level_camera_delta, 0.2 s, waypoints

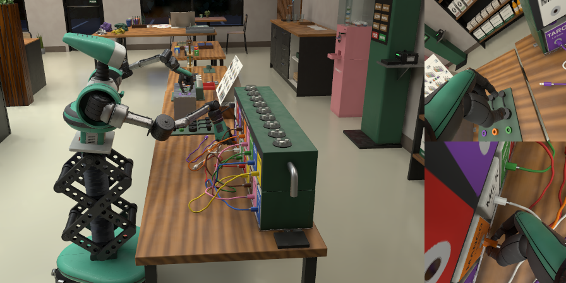R 93 815 2115, 46 75 47, 1 52 -85, 3, tips 17 33 124, 16 58 126, 6 45 62, -10 43 55, -22 42 51. L -154 610 2424, 0 100 1, -95 1 -31, 13, tips 15 -27 124, 15 -67 126, 7 -44 74, -10 -40 66, -21 -39 59. Base. Camera 875, -1 36 93, 100 2 0

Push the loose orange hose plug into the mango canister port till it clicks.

R501500500500500499497t502512496i502487495m500500500r499500500l501500500 L502501500500500500499t500500500i500500499m500500500r500500499l500500499 B500500500
